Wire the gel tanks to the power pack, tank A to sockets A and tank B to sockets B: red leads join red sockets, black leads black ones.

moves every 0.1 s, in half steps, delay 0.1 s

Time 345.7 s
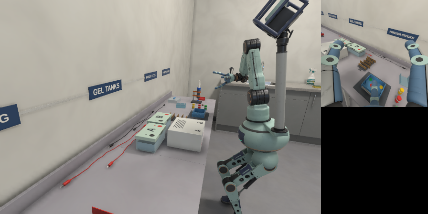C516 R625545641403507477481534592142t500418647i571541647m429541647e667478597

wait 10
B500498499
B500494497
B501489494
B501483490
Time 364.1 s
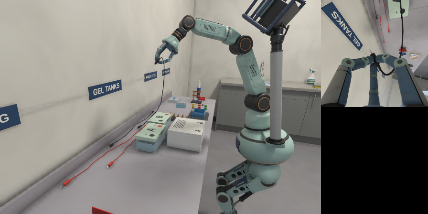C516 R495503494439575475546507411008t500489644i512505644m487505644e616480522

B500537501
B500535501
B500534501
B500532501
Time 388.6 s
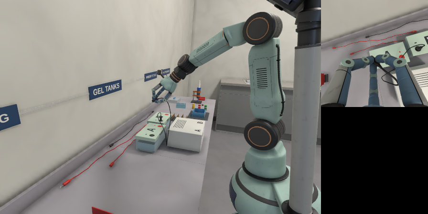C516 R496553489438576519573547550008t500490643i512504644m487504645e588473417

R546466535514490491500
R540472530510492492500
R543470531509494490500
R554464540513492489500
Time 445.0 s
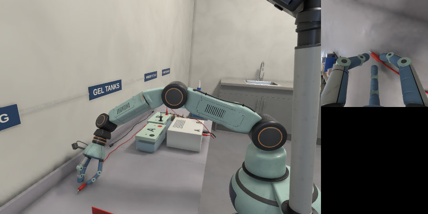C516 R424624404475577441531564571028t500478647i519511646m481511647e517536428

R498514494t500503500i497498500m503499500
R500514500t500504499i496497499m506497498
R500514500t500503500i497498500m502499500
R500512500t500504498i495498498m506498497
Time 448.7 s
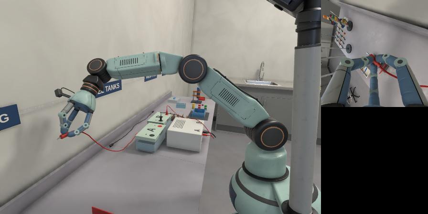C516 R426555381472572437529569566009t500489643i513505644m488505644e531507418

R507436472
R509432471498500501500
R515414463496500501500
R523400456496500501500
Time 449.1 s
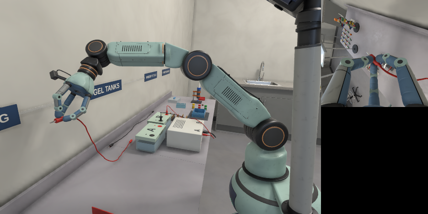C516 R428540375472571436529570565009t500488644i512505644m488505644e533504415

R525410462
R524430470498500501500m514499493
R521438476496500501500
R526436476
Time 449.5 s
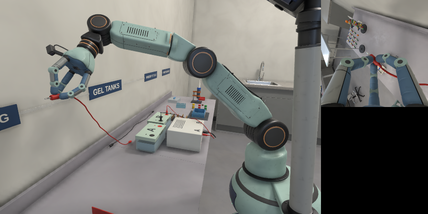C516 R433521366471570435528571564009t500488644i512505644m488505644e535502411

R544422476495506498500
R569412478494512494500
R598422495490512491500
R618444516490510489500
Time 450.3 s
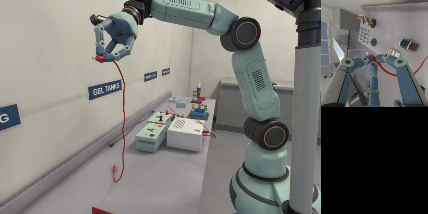C516 R468498368471565430543574551009t500488644i512505644m488505644e570477415

R548530540497498486500
R549534544497498484500
R559544558493496481500
R564554568495494479500
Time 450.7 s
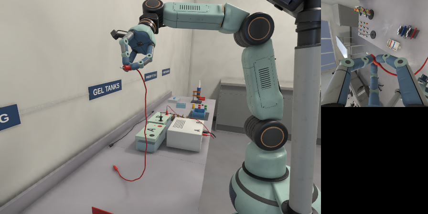C516 R480504377479565427551571548009t500488644i513505644m489505644e580474417

R557552565497496480500
R546544552498498482500
R539540544498498484500
R538542546499498485500
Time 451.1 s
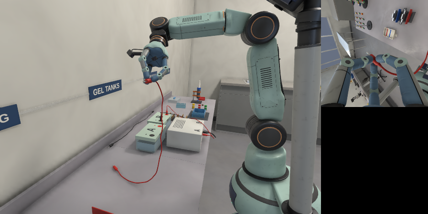C516 R494516392490564423560565546009t500488644i513505644m489505644e585473417

R547554562498498484500
R558560573500500481500
R553554566500502483500
R541544551500504487500
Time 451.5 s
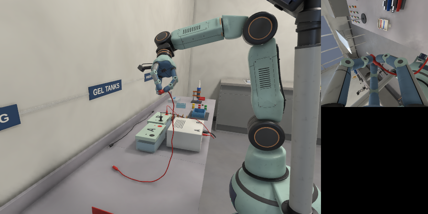C516 R505527406498563423568558545009t500488644i513505644m489505644e585473418

R535540545501504491500
R538540548501506491500
R550550563500510489500
R561556572501514491500
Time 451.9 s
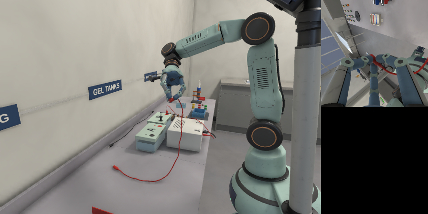C516 R513535415499563422573554542009t500488644i513505644m489505644e585473419

R557550565502516493500
R548538553501516496500
R542532547501516497500
R545534548502516499500i487499494
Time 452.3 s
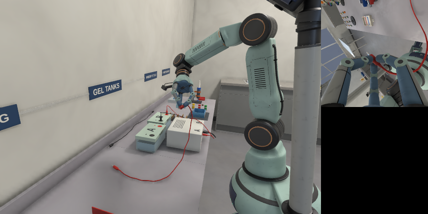C516 R524546429492563422580550532009t500488644i513505644m489505644e586473420

R559540560502524499500
R574544571503532501500
R569536563503530501500
R558528551503526501500
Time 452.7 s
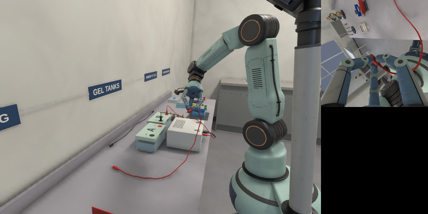C516 R539555444475563426585551514009t500488644i513505644m489505644e587473421

R549524544503522503500
R551524543503524503500
R568532554504534505500
R577538562505538507500
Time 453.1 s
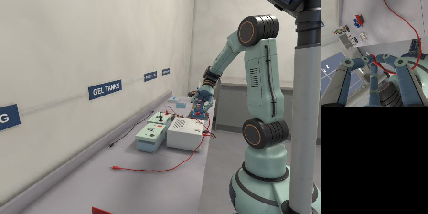C516 R549560453462563432585553501009t500488644i513505644m489505644e587473424

R551526541503526503500
R518510515
hold
R497500499502498499500
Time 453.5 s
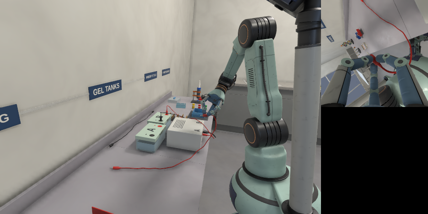C516 R560566462448562442582555486009t500488644i513505644m489505644e588474429

hold
hold
R520516514503512501500
R540532530503522503500
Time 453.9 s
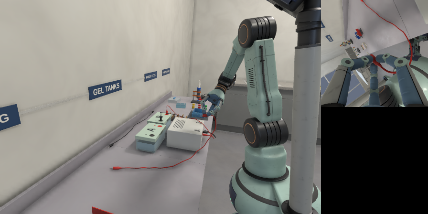C516 R560566462448563442582555486009t500488644i513505644m489505644e588474429

R547538538504526505500
R545540537504528505500
R551564541506534504500
R553586543508540504500
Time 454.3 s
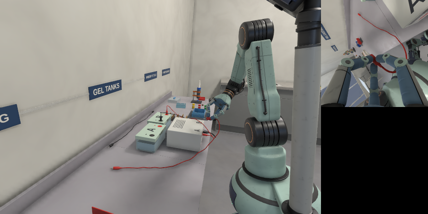C516 R569573470436562455576559473009t500488644i513505644m489505644e592475436

R540584535505534502500
R521574522503528501500
R510568516504522499500
R509570514504522499500
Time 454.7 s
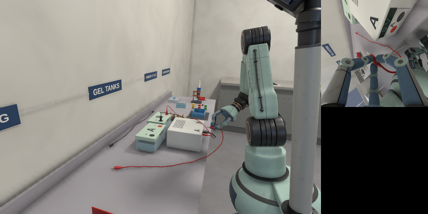C516 R577591478425561474565562456010t500488644i513505644m489505644e600480452

R507588513501526502500
R500606513499528503500
R496594508498522501500
R495564504499514498500
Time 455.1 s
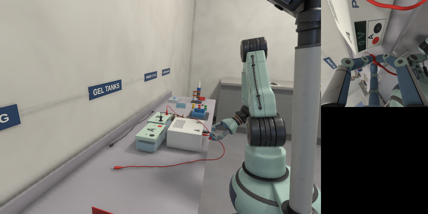C516 R578611481421560489555563445010t500487645i513505644m489505644e607490468

R496534501
hold
R500500500
hold
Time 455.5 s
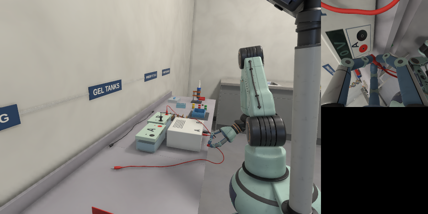C516 R577619482420560493552562442010t500487645i513505644m489505644e610497476

Rt500502499i484497492m517497491
Rt500508496i479494488m522494486
Ri478494487m523493485
Ri477494486
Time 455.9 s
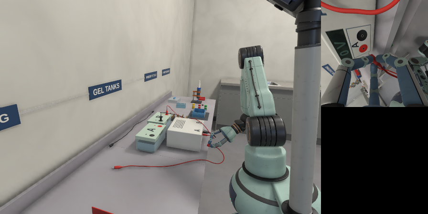C516 R577619482421560493552562442008t500489644i512505644m489505644e609497476

Rt500504498m523494485
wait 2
Rt500503498
Rm524494484
R501500502i476494485
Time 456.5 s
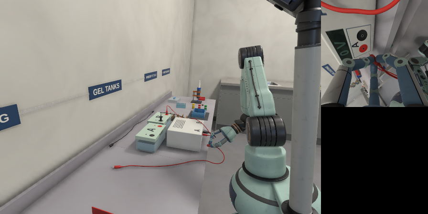C516 R577619482421560493552562442007t500491643i512505644m489505644e609496476

hold
Rt500503499
hold
Rt500502499
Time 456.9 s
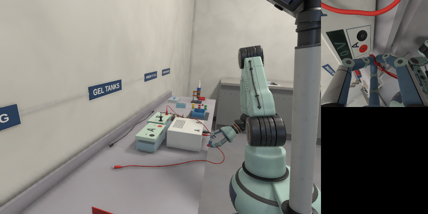C516 R577619482421560493552562442007t500491643i512505644m489505644e609497476

R498498501500502500500
R493496505501506502500
R486496507501508504500
R483498506
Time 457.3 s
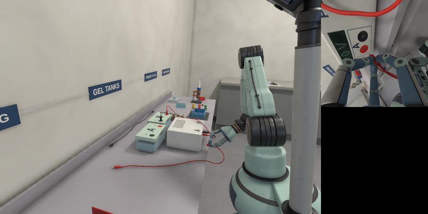C516 R577619483420560495551563441007t500491643i512505644m489504644e609496475

R482502502m525494484
R483502500i475494484
R487502498
R489502500500502500500t500501500
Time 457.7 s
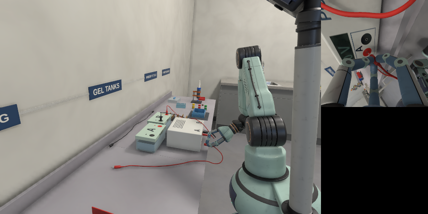C516 R573619483419559497549563440007t500491643i512505643m489505644e606497476

R491500503i476495485m524495484
R493500505
R494500502i476495486m524495485
hold
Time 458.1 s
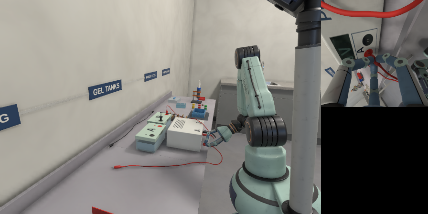C516 R571619484419559497548563440007t500491643i512505643m489505643e605497476

hold
R465500510t500502499i473493482m527493482
R445500517t500503498i472492480m528492480
R471502508t500511493i478489486m520488486
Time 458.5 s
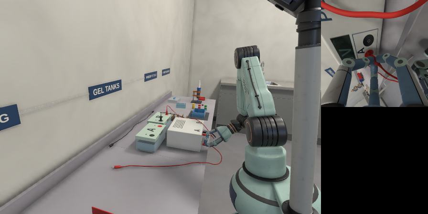C516 R569619484419559498548563439007t500491643i513505643m490506643e603496476

R507504495
R513504495m520489487
Ri479497488
Rm521493486
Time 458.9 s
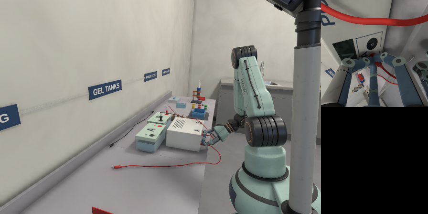C516 R567619485419559498548564440004t500492642i512498642m490502643e602497476

Ri479499488m522493486
Rt500508495i486496491m516494490
R504500499t500503498i494500497m506498497
R503498501t500499500i501501500m499500500
R511492502t500497500i503502500m497502500
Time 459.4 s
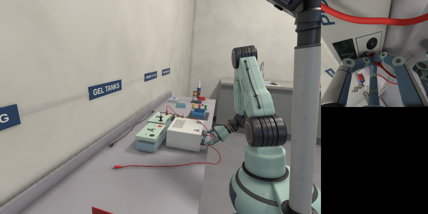C516 R567619485419559498548564440005t500492642i512498643m489503643e602497476

R524484502t500496501i504502501m497502500
R537470502t500496500i503502500
R542454500t500494502i503506502m496504502
R529434498494502496500t500493503i503508503m496505502
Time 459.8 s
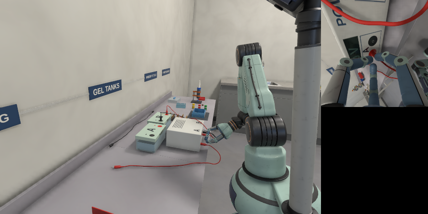C516 R573614485419559498548563439012t500487643i515500643m486504644e605494473

R507416495492504490500t500493503i503508503m496505502
R479402488495500485500t500495502i502506502m497504502
R453400481498494482500t500497501
R425424474497484484500t500498501i501502501
